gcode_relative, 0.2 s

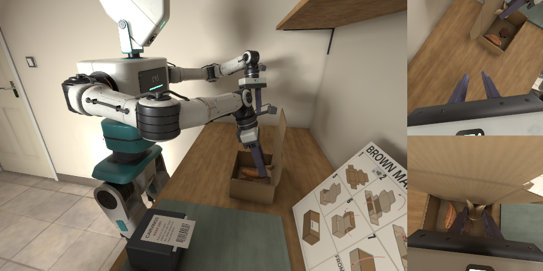R 573 -72 103, 37 0 -93, 0 -100 0, 45. L 520 246 201, 17 -24 -96, -73 -69 5, 40. Base. Camera 540 -683 493, -26 87 -41, 96 28 -1

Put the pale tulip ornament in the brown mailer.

T1 G91 G1 X-0.1 Y0.2 Z-40.3 A0.0 B0.0 C0.0 S32.5
